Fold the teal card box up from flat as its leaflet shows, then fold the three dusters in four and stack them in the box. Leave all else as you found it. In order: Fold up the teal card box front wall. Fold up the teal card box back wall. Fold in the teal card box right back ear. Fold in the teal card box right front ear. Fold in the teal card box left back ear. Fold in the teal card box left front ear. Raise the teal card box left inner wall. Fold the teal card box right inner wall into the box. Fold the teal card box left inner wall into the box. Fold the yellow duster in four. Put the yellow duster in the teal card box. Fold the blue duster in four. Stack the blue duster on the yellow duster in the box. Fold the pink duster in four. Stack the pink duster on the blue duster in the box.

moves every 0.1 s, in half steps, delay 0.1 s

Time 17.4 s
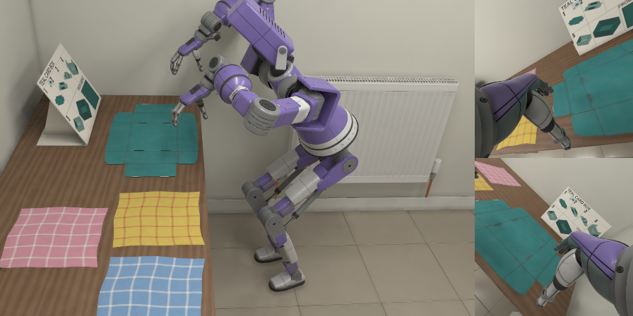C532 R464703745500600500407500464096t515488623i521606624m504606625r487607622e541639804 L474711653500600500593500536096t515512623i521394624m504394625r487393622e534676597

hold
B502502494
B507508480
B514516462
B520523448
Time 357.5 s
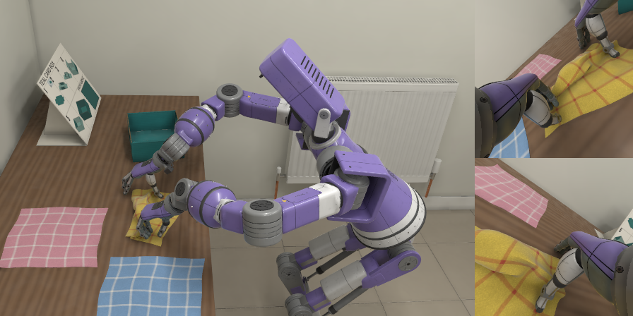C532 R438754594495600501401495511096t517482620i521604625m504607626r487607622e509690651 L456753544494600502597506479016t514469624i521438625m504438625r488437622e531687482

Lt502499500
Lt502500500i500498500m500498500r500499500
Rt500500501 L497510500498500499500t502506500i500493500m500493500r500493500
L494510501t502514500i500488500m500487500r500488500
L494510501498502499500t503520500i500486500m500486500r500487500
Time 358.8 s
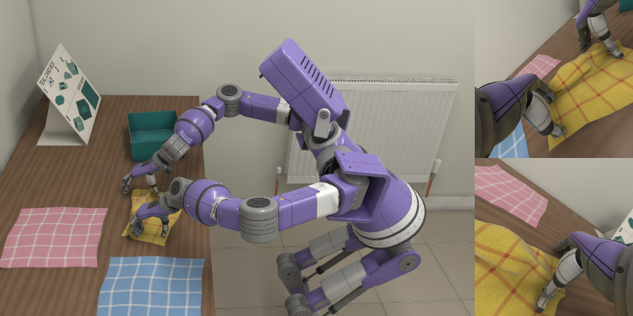C532 R438754594495600501401495511096t516483619i521604625m504607626r487607622e509690651 L453753545495600501597505477055t516492624i521422625m504422625r488422622e529687485

Rt499501500 L493512500500498500500t501476497i499509498m500505499
L493512500t501480498r500502500e494500508
L496510499500500500500t501491499i500504500m500504500r500504500
Lt500500501r500505500
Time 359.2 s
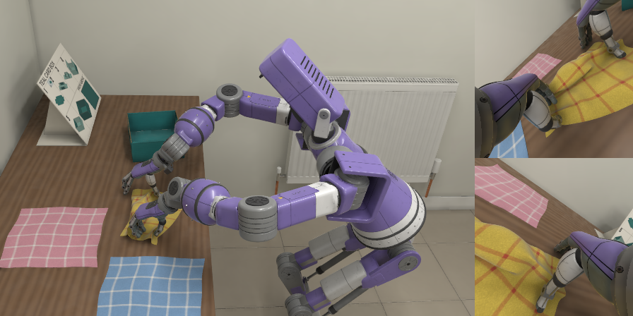C532 R438754594495600501401495511096t516483619i521604625m504607626r487607622e509690651 L452753545496600501598504478027t516471622i520432623m504426624r488427622e528687486

Rt499501501 Lt500503502m500503501r500506500
Lt500504502i500500501
L498508499t500508502i500496501m500498501r500499501
L496508499t499519503i500484503m500486502r500485502
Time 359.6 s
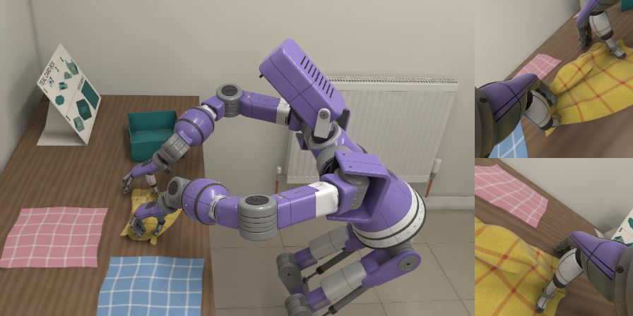C532 R438754594495600500401495511096t516482620i521604625m504607626r487607622e509690651 L452753545496600501597504478027t516472623i521431625m504429625r488433622e528687486

Rt498501500 L493508500t499531502i500473501m500477501r500473501
L493510500t500529501i500476499m500481500r500476500
L494512501t501528497i500485498m500484498r500485499
L494514501t502521496r500491498
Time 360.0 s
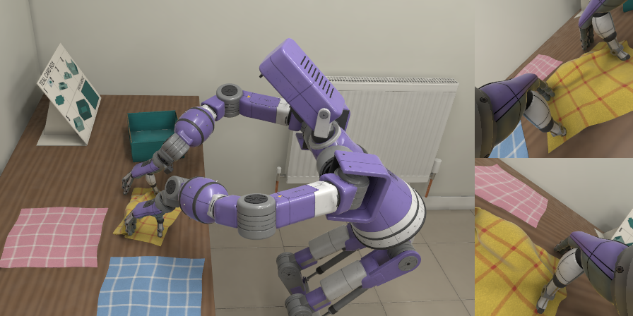C532 R438754594495600501401495511096t515482619i521604625m504607626r487607622e509690651 L450752546496600501597504478080t514499625i521403626m504406626r487405623e527687488

L493512500t502517496m500494499
L493510500t502511497m500498500
L492508501t501506498
L492506501t501501500
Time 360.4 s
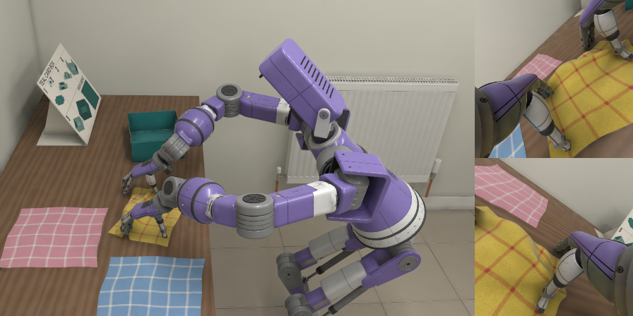C532 R438754594495600501401495511096t515482619i521604625m504607626r487607622e509690651 L448753546496600501597504478096t515515621i521401625m504400625r487400622e526687489

L492506501t501497501
L492506501t501494502
L492506501t500492503
L490506503t500491503
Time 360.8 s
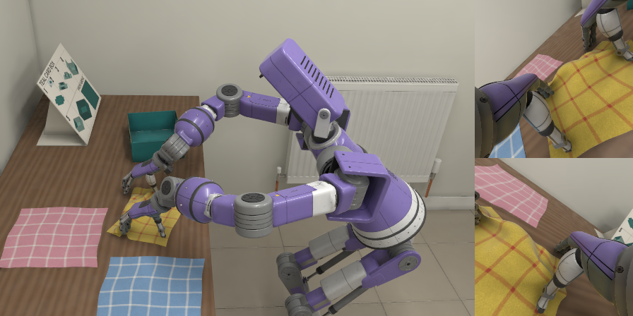C532 R438754594495600501401495511096t515482619i521604625m504607626r487607622e509690651 L447753546496600501597504478096t516516622i521401625m504401625r487400622e525688490

L490506503t500489503
L490508500t500488503
L490508500t501488503
L490508500t500488503
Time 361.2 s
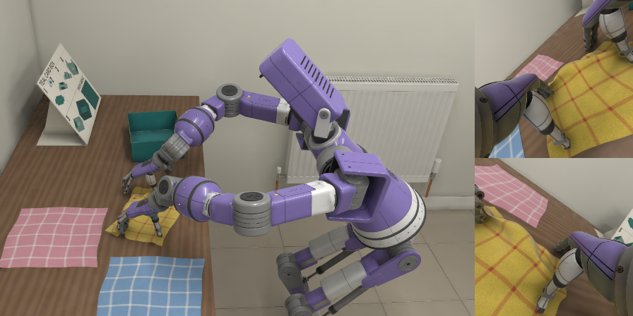C532 R438754594495600501401495511096t515482619i521604625m504607626r487607622e509690651 L445753547497600501598503478095t515510623i521401625m504400625r487400622e524688492

L492510501
Lt501489502
L498510499t501490502
hold
hold
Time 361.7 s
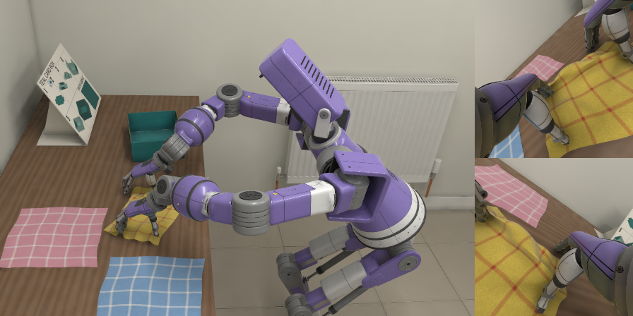C532 R438754594495600501401495511096t515483619i521604625m504607626r487607622e509690651 L444753547497600501597503478090t514505625i521401625m504400625r487400622e524688492

R499500502t499505502i500499500m500499500
R500490500t500511505i500495501m500495500r500495500 Lt502492502
R501478498
R511464498500504500500i500500499m500496500r500495500e504474505
R522456497500508500500t500503501i500505499m500499500r500495500
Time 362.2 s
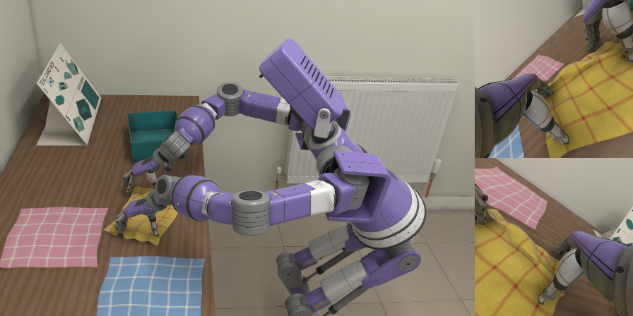C532 R440749594495600501401495512090t515494624i521595627m504602625r488601622e509687652 L444753547497600501597503478090t515505625i521401625m504400625r487400622e524688492

R538464496500510497500t500511502i500501500m500497500r500495500 Lt502493501
R551480496501512496500t501500500i500504498m500498500r500501500
R556494495501512496500t501504500r500502500
R558504493500512497500t500510501i500498500m500497500
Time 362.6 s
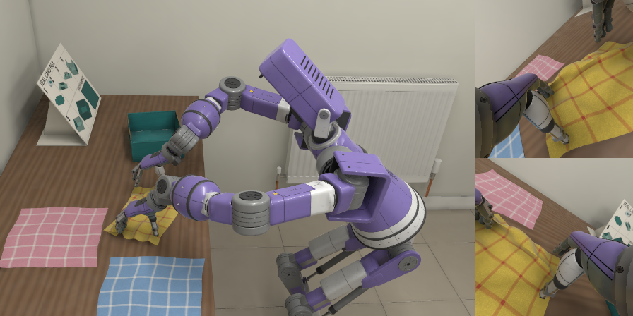C532 R448744593496600501402496519085t515498625i521597627m504600625r488599622e510684654 L444753547497600501597503478090t515505625i521401625m504400625r487400622e524688492

R554518495500512497500t500518501i500495501m500495500e502498504
R547528498500510497500t500493499i500505498m500501500e500502500 Lt502494501
R530530497500506497500t500486498i501511497
R514532498
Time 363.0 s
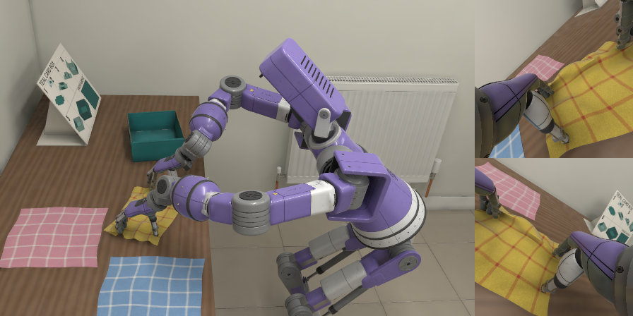C532 R459748593497600501404497527077t515503626i520593628m504598626r488600622e511684655 L444753547497600501597503478089t515505625i521401625m504400625r487400622e524688492

R503520500
Lt502495501
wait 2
R497502500 Lt502495501
R497506500 L498510499500500500500
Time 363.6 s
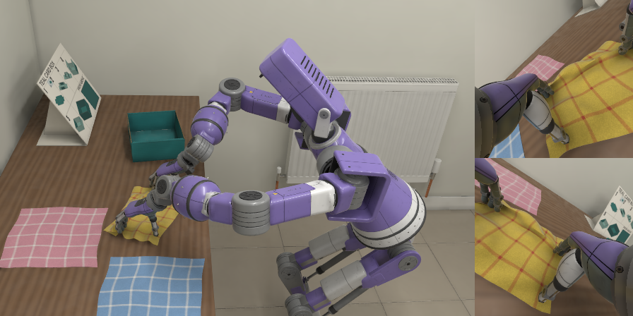C532 R460751593498600501404498527090t515494624i521598627m504600625r488600622e510686655 L444753547497600501597503478090t515505624i521401625m504400625r487400622e524688492

R498508499 L498510499498500499500
R500508500 Lt502496501
R500508500
R499508502
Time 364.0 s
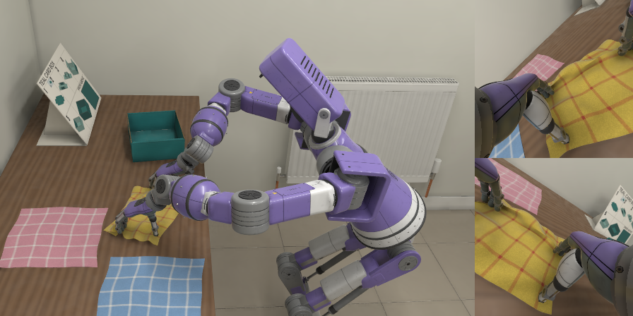C532 R460752593498600501404498527090t515494624i521598627m504600625r488600622e510687655 L444753547498600500597502478090t515505624i521401625m504400625r487400622e524688493

R498508499 L500510500t501496501
R498510499t500504501i500504499m500499500r500497500
Rt500509502i500502500m500498500
Rt501514502i500498500m500496500 Lt502497501
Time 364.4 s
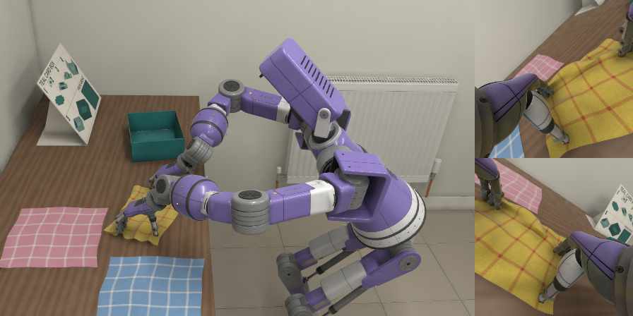C532 R460753592498600500404498527090t514494624i521598626m504600625r488599622e510687655 L444753547498600500597502478090t515505625i521401625m504400625r487400622e524688493

hold
Rr500499500
Rt501507500r500498500
Rt501503500i500501500r500498500 Lt502498500
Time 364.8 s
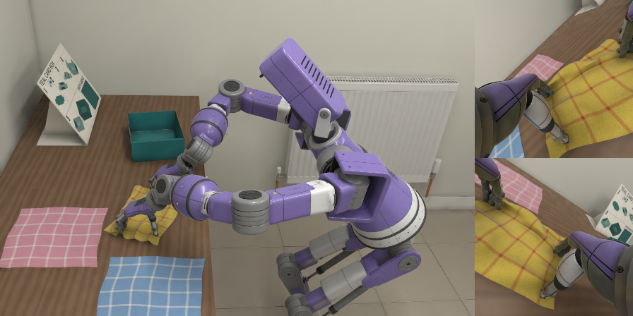C532 R460753592499600500404499527081t514501625i521596626m504597625r488597622e510687655 L444753547498600500597502478089t515505625i521401625m504400625r487400622e524688493

Rt501501500i500502500r500498500
Rr500498500
Rt501500500i500501499
Rt501500500i500501499 L498510499500500500500t502498501
Rt501499500 L498510499501500498500
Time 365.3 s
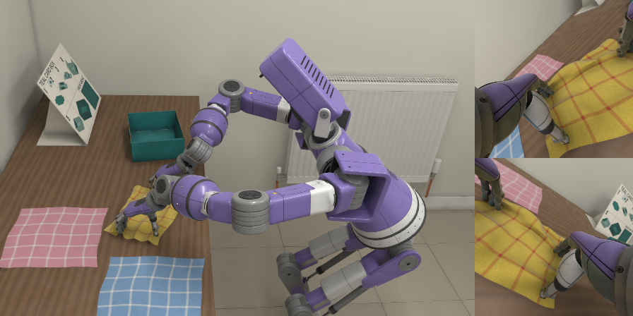C532 R460753592499600500404499527082t514500625i521598626m504596625r488594622e510687655 L444753547498600500597502478090t515505624i521401625m504400625r487400622e524688493

R499508502501500498500
L501512498
hold
R502508501
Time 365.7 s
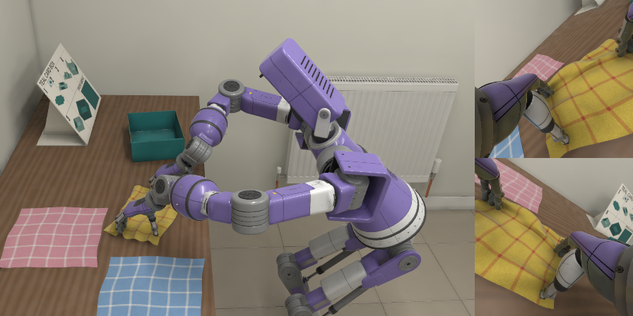C532 R459753592499600500404499527083t514499625i521599626m504595625r488594622e510687655 L444753547498600500597502478090t515506625i521401625m504400625r487400622e523688493

Lt503499500m500501501
hold
hold
Rt500505500i500498501m500499500 Lt501495500i500505500m500505500r500504500
Rt501516501i499491502m500496501 Lt500494500r500505500
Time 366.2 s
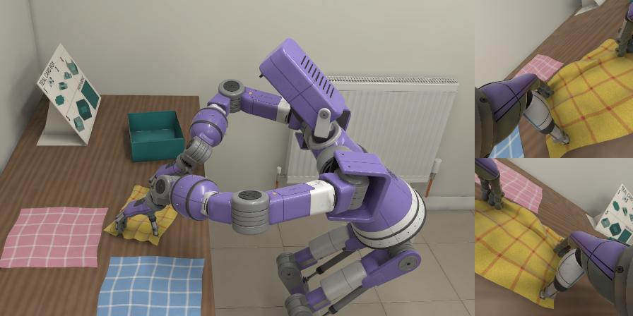C532 R459753592499600501404499527083t515499625i521599626m504596625r488594622e510687655 L444753547498600500597502478090t515506624i521401625m504400625r487400622e524688493

Rt501529499i499484502m500492500 Li500505500r500505500
R499510502t502534497i499482501m500490500r500499500 L500510497t500493500i500505500m500505500r500505500
Rt502528495i500485499m500490499r500496500 Lt500492501i500505500m500505500r500505500
R499510502t502524492i500481496m500485498r500491500 Lt500492501i500505500m500505500r500505500
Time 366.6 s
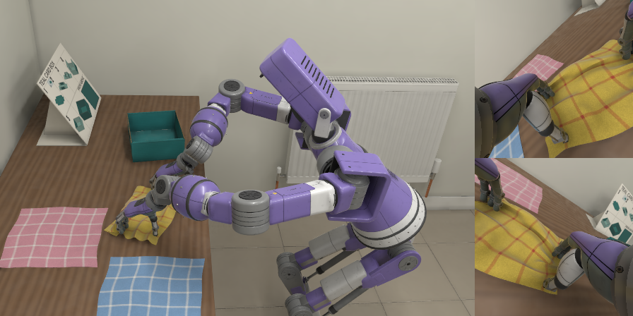C532 R459753592499600500404499527043t516528624i520584627m504587625r488593622e510687655 L444753547498600500597502478080t515502624i521409625m504405625r488407622e524688493

Rt501515494i500481496m500484498r500486500 L498512499t500492500i500505500m500505500r500505500
R503508500t501514494i500481495m500483498r500484500 Li500505500m500506500r500505500
Rt501510497i500487497m500487499r500484500 L501510498i500505500r500505500
R500506500t501508498i500490498m500490499r500487500 Lt501492501i500505500m500505501r500505500
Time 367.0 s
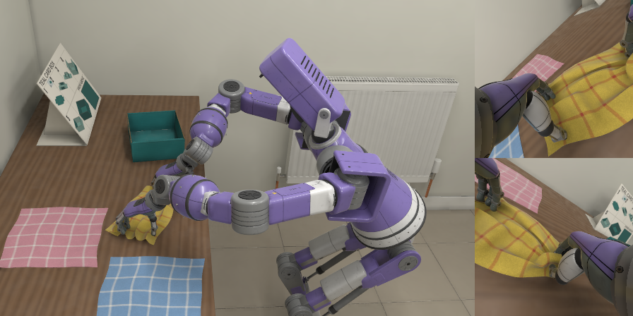C532 R459753593499600501404499527005t517547617i520565623m504570623r488579622e510687655 L444753547498600500597502478071t514498624i521414625m504409625r488412622e523688493

R500506500t500508497i500491498m500493499r500491500 Lt501492501i501505500m500505501r500505500
R500508500t500510496i500489497m500493499r500493500 Li501505500m500505501r500505500
Ri500488497m501493499r500495500 L500512497i500505500m500505500r500505500
Rt501511495i500487496r500496500 Li500505500m500505500r500505500
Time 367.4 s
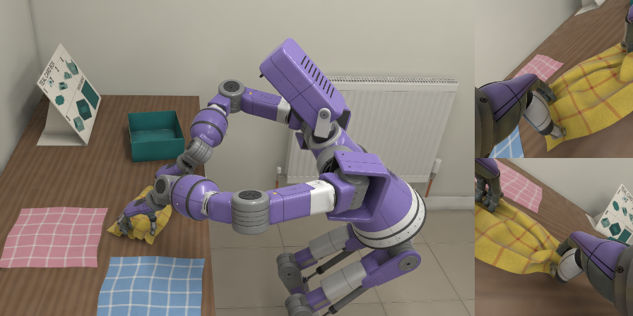C532 R460753593499600501404499527000t518549617i520563623m504562623r488565622e510688655 L444753547498600500597502478061t514494624i521421625m504414625r488419622e524688493

Rt501512495m500493498r500497500 Lt501495500i500505500m500505500r500505500
Ri500486496m500493498 Li500505500m500505500r500505500
Rt500513494r500498500 Lt501495500i500505500m500505500r500505500
Ri500485495m500492497 L500510497t501494500i500505500m500505500r500505500
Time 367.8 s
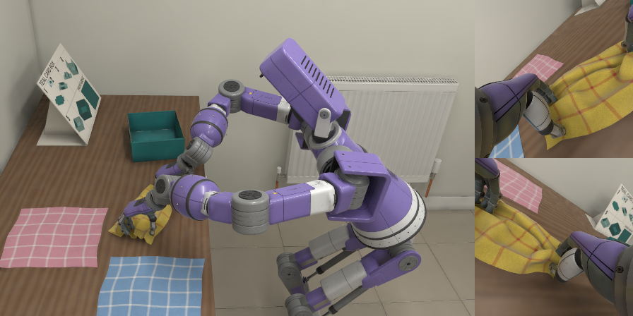C532 R460753593499600501404498527000t518548618i521563624m504560624r488560622e510687655 L444753547498600500597502478053t514492624i521428625m504420625r488426622e524688493

Rt501514494i500485495r500498500 Lt501494500i500505500m500505500r500505500
Lt501494500i500505500m500505500r500505500
R500508500m501492497 L498512499t501494500i500505500m500505500r500505500
Rt500515493i499484494 Lt501493500i500505500m500505500r500505500
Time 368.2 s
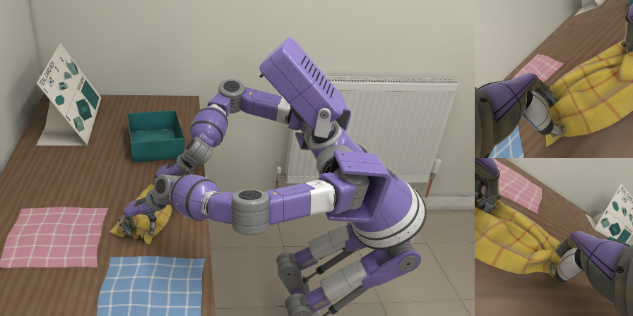C532 R460753593499600501404498527000t518549618i521563625m503560624r488558622e510687655 L444753547498600500597502478045t514489624i521433625m504426625r488431622e524688493

Li500505500m500505500r500505500
Ri499483494r500499500 Lt501493500i500506500m500505500r500505500
Rm500492497 Lt501493500i500506500m500505500r500505500
L500510497t501493500i500506500m500505500r500505500
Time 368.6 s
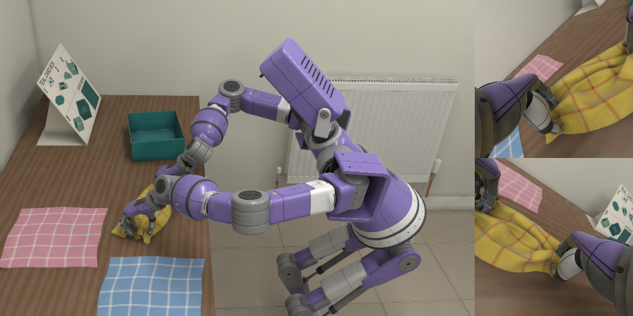C532 R460753592499600501404499527000t518549619i520563625m504559624r488558622e510687655 L444753547498600500597502478035t514485624i521439626m504432625r488437622e524688493

Lt500493500i500506500m500505500r500505500
L500512497t500493500i500506500m500505500r500505500
Lt500494500i500507499m500505500r500505500
Lt500493500i500508498m500505500r500506500
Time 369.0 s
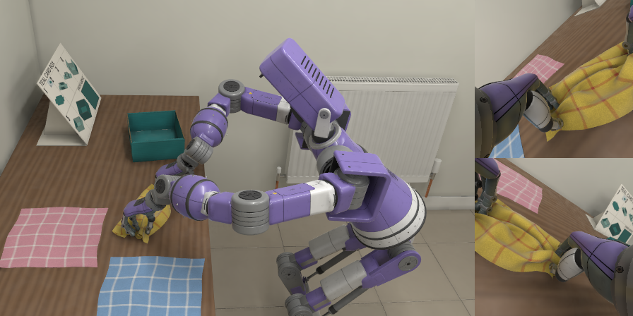C532 R460753592499600501404499527000t518549619i520563625m504559625r488557622e510687655 L444753547498600501597502478022t515478624i521445626m504438625r488444622e524688493

Lt501493500m500505500r500506500
L500510497t501493500m500505500r500506500
Lt501498500m500505500
Lm500505500
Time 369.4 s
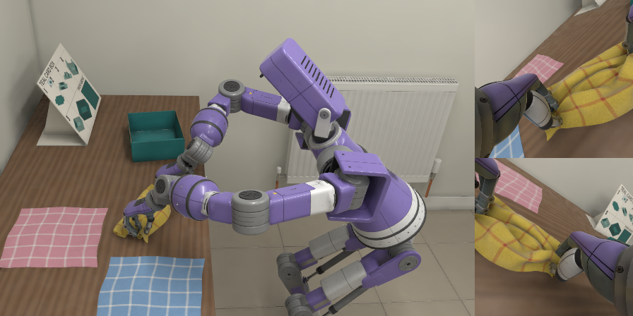C532 R460753592499600501404499527000t518549619i520563625m504559625r488557622e510687655 L444753547498600500597502478011t514474625i522451625m504445626r487451622e524688493

Lm500505500
Lm500506500
Lt501492499i499500500m500502499
L501512498t502479495i499507497m500504497
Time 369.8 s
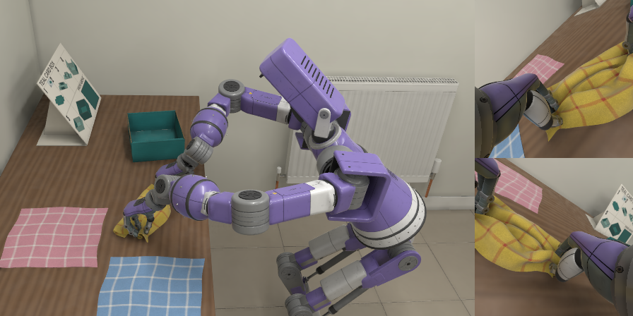C532 R460753592499600501404499527000t518549619i520563625m504559625r488557622e510687655 L444753547498600500597502478010t515475625i521452625m504450626r487453622e524688493

R499508502 Lt503467489i498514493m501507495
Lt504465486i498518491m501509495
hold
Lm500509496
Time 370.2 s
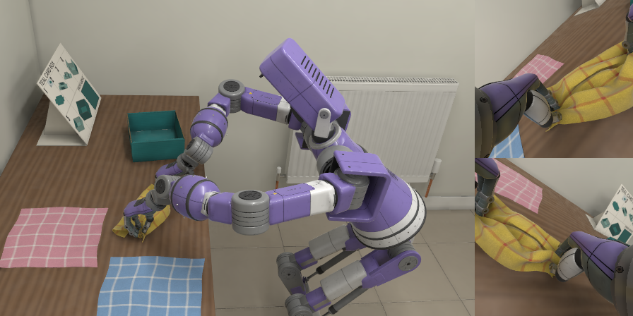C532 R460753592499600501404499527000t518549619i520563625m504559625r488557622e510687655 L444753547498600500597502478000t517467624i521452625m505451625r487453622e524688493

Lt502469486i498518491
L498512499m500510495
Lt503468486i498519491
R499510502
Lm502509495
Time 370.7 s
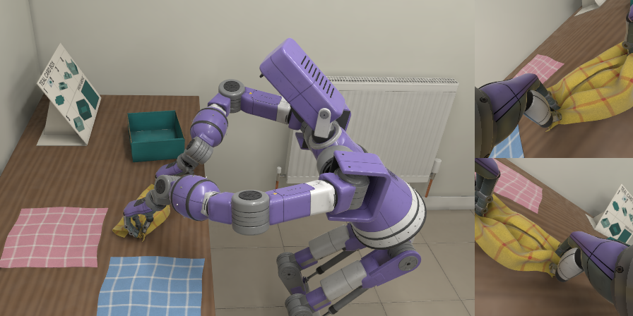C532 R460753592499600501404499527000t518549619i520563625m504559625r488557622e510687655 L444753547498600501597502478000t516467624i521453624m503453625r487453622e524688493

Rm501492497 L501512498t503466485m502510495
L501510498
R499508502
hold
hold
L501512498
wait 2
Ri500482494
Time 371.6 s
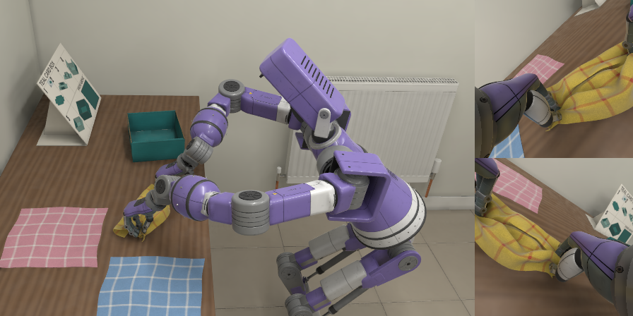C532 R460753593499600501404499527000t518549619i521563625m504559625r488557622e510687655 L444753547498600501597502478000t516467624i521453624m505453625r487453622e524688493

hold
hold
R498510499t500516492m500491496r500499500
hold
R500508500
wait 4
L500510497
hold
hold
R500510500 L500512500
hold
hold
R500508500
L501510498
Ri499482493
hold
hold
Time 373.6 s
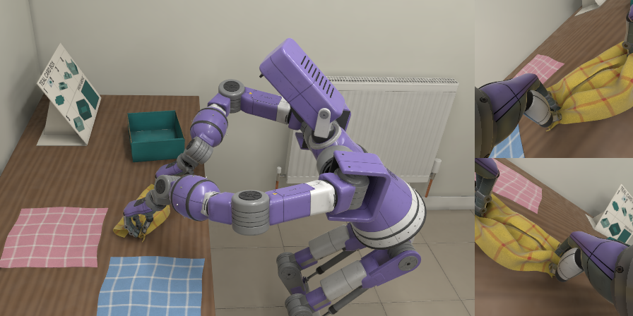C532 R460753593499600501404499527000t518549619i521563625m504559625r488556622e510687655 L444753547498600501597502478000t516467624i521453625m505453625r487453622e524688493

L500512500
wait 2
R500500500 L501502498
R500488500 L501490498498498499500
R499472502500498500500 L500474500
R499458502499496502500 L500458500500498500500
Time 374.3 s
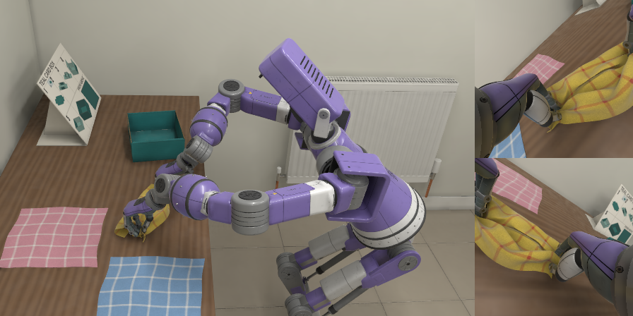C532 R460751593499600501404499527000t518549619i521563625m504559625r488556622e510687655 L444751547499600500598501478000t516466624i521453625m505454625r487453622e524688493

R499452502499494504500 L504452498499496502500
R497452500500494503500 L507452498500494503500
R496454502502492504500 L511454498502492504500
R496454502502492504500e508472509 L514454498501492506500e512470487
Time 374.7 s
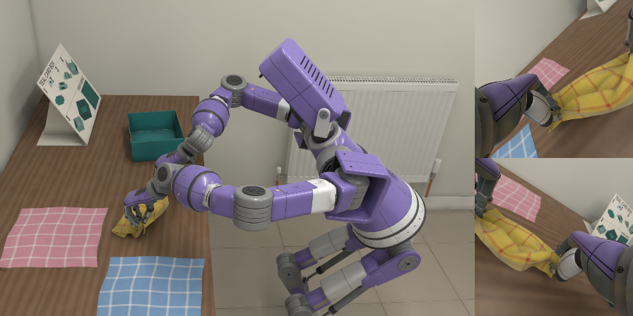C532 R459741593497600501403497522000t518549619i521563625m504558625r488556622e512682657 L445740547497600500598503482000t516466624i521453625m505454625r487453622e525683491

R495452504501492506500 L515454496499492504500e511470488
R495454504500492503500 L517456498500494503500e513474490
R493456502500490503500 L514456498500492503500e512476491
R492454501501488506500 L514454498499490504500e509476494
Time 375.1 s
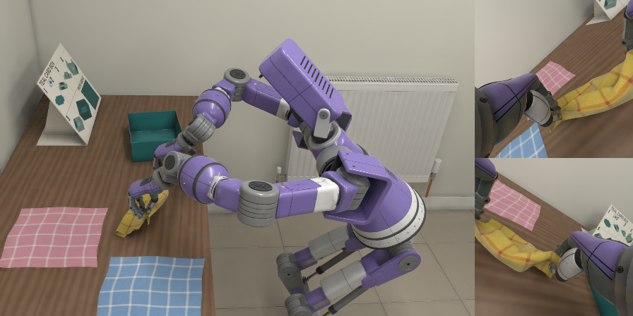C532 R458732594494600501402494517000t518549619i521563625m504558625r488556622e513678659 L448732546494600500599506487000t516466624i521453625m505454625r487453622e527678489

R493454502501486506500 L516456499501488506500e509478494
R492454501501486506500 L516456499501488506500e511474496
R492456501499486504500 L516456499499488504500
R490454503498488506500 L514454501499490504500
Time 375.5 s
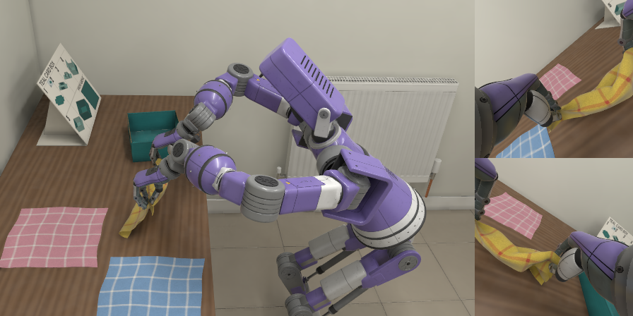C532 R456721594490599501401490506000t518549619i521563625m504558625r488556622e516674662 L451722546489599500599511496000t516466624i521453625m505454625r487453622e530672488

R490454503500488507500 L514454501501490506500
R489456502501486506500 L516456499501488506500
R487456500501486506500 L516454499499488504500
R487458500499488504500 L517458500499488504500
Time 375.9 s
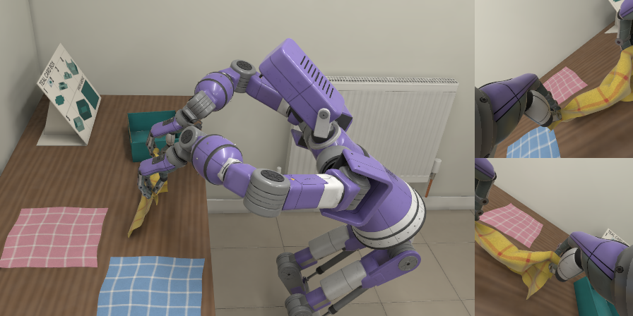C532 R454713594486599499401486498000t518549619i521563625m504558625r488556622e517672664 L454713546486599499599514504000t516466624i521453625m505454625r487453622e532668487

R490466500499490504500 L514466501500490503500e509474504
R493474500499492504500 L510474500500494503500
R497486500e504490501
L500496500
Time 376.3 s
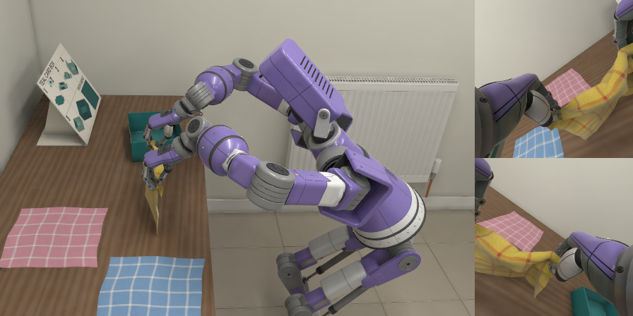C532 R452706594483599498402483491000t519549619i521563625m504558625r488556622e518670665 L457706546483599498598517509000t516466624i521453625m505454625r487453622e534664488

hold
hold
hold
hold
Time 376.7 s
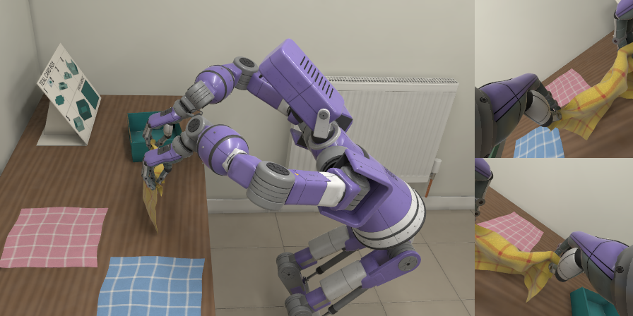C532 R452706594483599498402483491000t519549619i521563625m504558625r488556622e519669665 L456706546483599498598517509000t516466624i521452625m505454625r487453622e534664488

hold
hold
hold
hold
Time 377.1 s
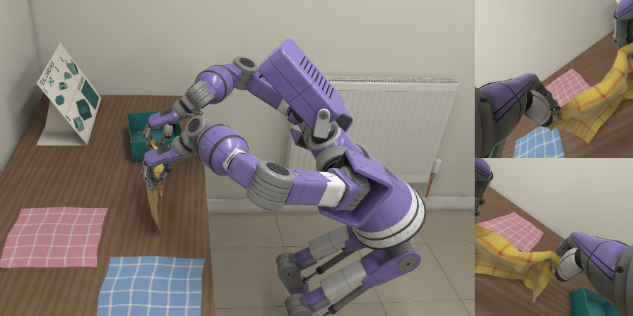C532 R452706594483599498402483491000t519549619i521563625m504558625r488556622e519669665 L456706546483599498598517509000t516466624i521452625m505454625r487453622e534664488

hold
hold
hold
hold
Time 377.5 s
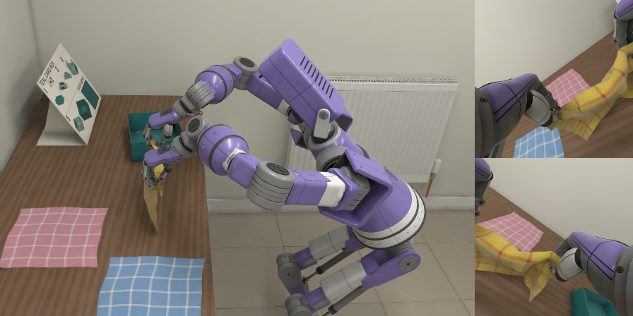C532 R452706594483599498402483491000t519549619i521563625m504558625r488556622e519669665 L456706546483599498598517509000t516466624i521452625m505454625r487453622e534664488

hold
hold
hold
hold
